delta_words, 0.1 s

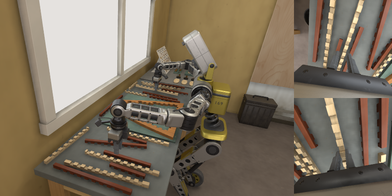R 136 632 1567, -1 100 0, -35 0 -94, 15. L -85 571 661, 0 100 0, 25 0 97, 25. Base. Camera 670, 3 42 91, 100 -8 0

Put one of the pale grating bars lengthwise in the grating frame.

R left 6 up 31 near 27 tipnear 1 close 15 L left 6 down 15 near 33 tipaway 0 B500500500
